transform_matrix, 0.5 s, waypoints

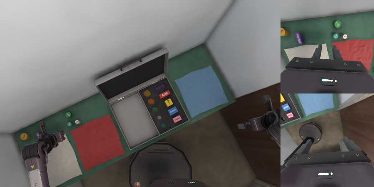R 388 -327 1134, 0 0 -100, 26 -97 0, 110. L 323 613 928, 25 7 -97, 27 -96 0, 35. Base. Camera 335 175 2110, 18 0 -98, 2 -100 0
right matrix: 0.966 0.258 -0.002 0.388 0.258 -0.966 0.001 -0.327 -0.002 -0.001 -1.000 1.134; gripper: 0.110
left matrix: 0.931 0.269 0.249 0.323 0.260 -0.963 0.068 0.613 0.258 0.001 -0.966 0.928; gripper: 0.035
base: 0.000 0.000 0.000

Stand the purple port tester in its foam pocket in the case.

right matrix: 0.966 0.258 -0.002 0.388 0.258 -0.966 0.000 -0.327 -0.002 -0.001 -1.000 1.134
left matrix: 0.837 0.500 0.222 0.293 0.483 -0.866 0.126 0.740 0.256 0.002 -0.967 0.900
